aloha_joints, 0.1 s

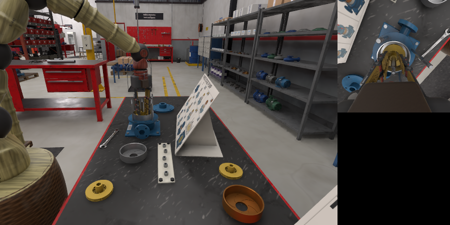R joints -29 15 13 96 0 56 94, 530 277 104, 1 0 -100, -90 -43 -1, 32. Torso joints 51. Camera 552 -614 435, 11 93 -36, 99 -12 1
[-0.506, 0.255, 0.223, 1.678, -0.004, 0.973, 1.632, 0.24, 0.051]

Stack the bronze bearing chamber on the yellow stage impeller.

[-0.506, 0.235, 0.197, 1.658, -0.004, 1.037, 1.632, 0.24, 0.051]
